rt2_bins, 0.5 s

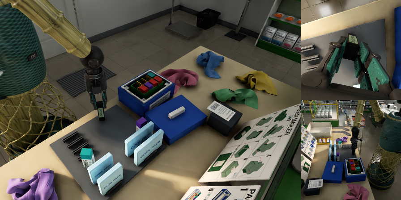R 613 -124 121, 0 0 -100, 86 51 0, 28. Base. Camera 968 -676 756, -16 70 -69, 96 28 6

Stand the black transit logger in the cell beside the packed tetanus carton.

0 137 142 199 127 129 131 209 128 128 128
